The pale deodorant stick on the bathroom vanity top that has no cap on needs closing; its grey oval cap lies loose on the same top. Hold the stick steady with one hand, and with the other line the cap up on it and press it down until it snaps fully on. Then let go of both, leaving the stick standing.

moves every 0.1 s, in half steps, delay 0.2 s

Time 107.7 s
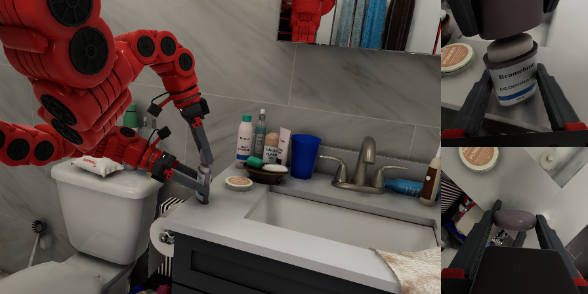C517 R498579483536592511531499405054e445531438 L502598483593537493493500400053e405568450

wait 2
R499500497
R500504500
R500508500501500498500
R500512500
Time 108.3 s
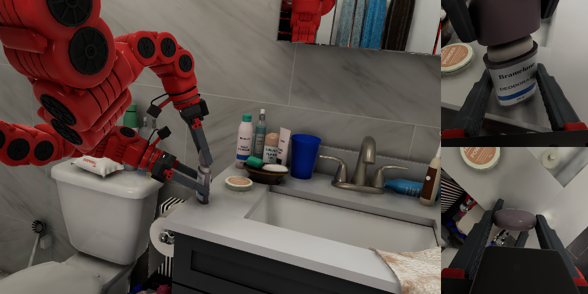C517 R498579483536593512531500405054e445531438 L502598483592537493493500400053e405568450

R499514497
R499514497
R499514497
R498512499
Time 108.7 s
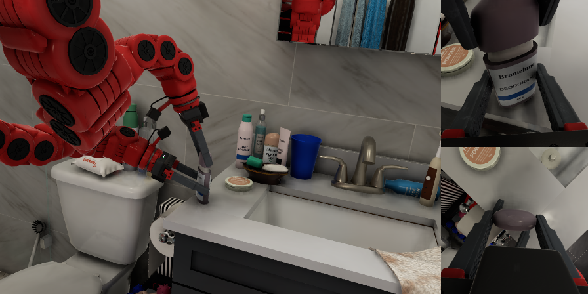C517 R498581483537592512531500405054e445533437 L502598483592537493493500400053e405568450

R498512499
R498512499
R499514497
R499514497
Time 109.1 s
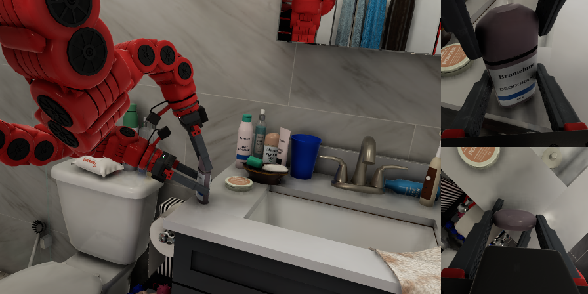C517 R498584484537592512531500405054e445534437 L502598483592537493493500400053e405568450

R499520497
R499524497
R499528497
R499532497
